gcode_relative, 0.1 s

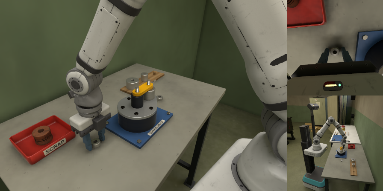R 471 241 15, 1 0 -100, 22 -98 0, 42. Base. Camera 73 395 432, 64 -57 -52, -66 -75 2

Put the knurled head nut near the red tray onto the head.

G91 G1 X0.1 Y0.1 Z-0.6 A0.0 B0.0 C0.0 S24.9
